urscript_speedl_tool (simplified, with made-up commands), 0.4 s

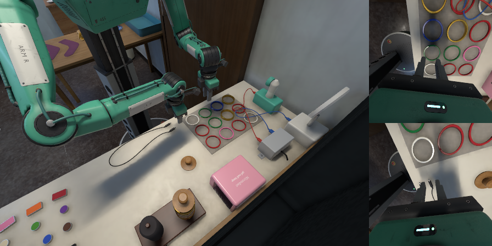R -59 592 510, 1 100 9, 46 8 -88, 26. L 83 566 622, 2 100 0, 42 -1 -91, 26. Base. Camera 1479, -4 78 63, 100 5 0

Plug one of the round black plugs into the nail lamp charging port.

right: speedl(in_tool([-0.043, -0.017, 0.051, -0.17, -0.10, -0.43]), a=5)
right: rq_move(195)
left: speedl(in_tool([-0.030, 0.009, 0.040, 0.02, -0.03, -0.54]), a=5)
left: rq_move(194)
set_base([0.000, 0.000, 0.000])
